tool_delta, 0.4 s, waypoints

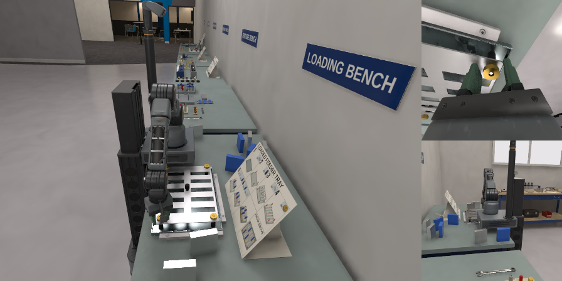R -171 712 660, 0 100 -1, -85 0 -52, 43. Base. Camera 779, 2 47 88, 100 -4 0

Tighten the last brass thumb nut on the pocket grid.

R499499499501500441500 B500500500
